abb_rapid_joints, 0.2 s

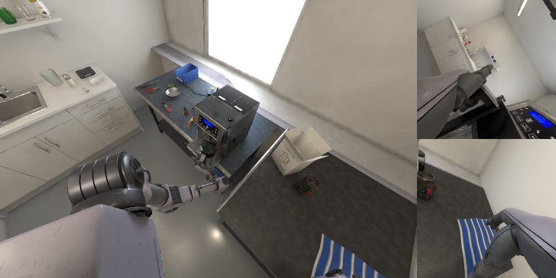R joints 16 -9 99 -18 -78 12, 558 -247 286, 2 -1 -100, 97 -26 2, 96, tips 15 -12 123, 26 105 125, 5 106 125, -11 40 66, -27 38 59. L joints 2 3 64 88 104 32, 310 468 191, 41 88 24, 90 -43 2, 0, tips 65 -96 79, 22 -47 70, 5 -46 66, -12 -44 60, -29 -49 59. Torso joints 752. Base. Head 67 56. Camera 187 66 963, 22 52 -83, 92 -39 0
T_ROB_R: MoveAbsJ [15.9,-9.3,99.3,-18.5,-77.6,12.0], vmax, fine, tool0;
T_ROB_R: g_MoveTo 96.0;
T_ROB_R: Set_thumb [15.1,-11.9,123.1];
T_ROB_R: Set_index [25.8,104.7,124.7];
T_ROB_R: Set_middle [5.0,106.1,125.3];
T_ROB_R: Set_ring [-11.3,40.2,66.2];
T_ROB_R: Set_little [-27.0,37.5,59.5];
T_ROB_L: MoveAbsJ [2.0,3.1,63.8,87.9,104.3,31.8], vmax, fine, tool0;
T_ROB_L: g_MoveTo 0.0;
T_ROB_L: Set_thumb [65.1,-96.0,78.8];
T_ROB_L: Set_index [21.9,-46.7,70.3];
T_ROB_L: Set_middle [5.0,-45.7,65.6];
T_ROB_L: Set_ring [-11.8,-43.8,60.5];
T_ROB_L: Set_little [-29.5,-49.1,58.8];
Set_torso [751.7];
Set_base [0.0,0.0,0.0];
Set_head [67.3,55.7];

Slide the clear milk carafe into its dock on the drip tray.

T_ROB_R: MoveAbsJ [16.0,-9.4,99.2,-18.5,-77.5,12.0], vmax, fine, tool0;
T_ROB_R: Set_thumb [14.9,-12.6,123.1];
T_ROB_R: Set_index [25.8,105.5,124.7];
T_ROB_R: Set_middle [5.0,106.3,125.3];
T_ROB_R: Set_ring [-11.4,40.2,65.9];
T_ROB_R: Set_little [-27.1,37.3,59.4];
T_ROB_L: MoveAbsJ [2.4,3.2,63.1,88.2,104.3,32.7], vmax, fine, tool0;
T_ROB_L: Set_thumb [64.8,-95.7,79.4];
T_ROB_L: Set_index [22.0,-47.9,66.3];
T_ROB_L: Set_middle [5.0,-47.0,60.7];
T_ROB_L: Set_ring [-11.8,-45.5,57.9];
T_ROB_L: Set_little [-29.5,-49.4,58.3];
Set_base [-0.2,0.0,0.0];
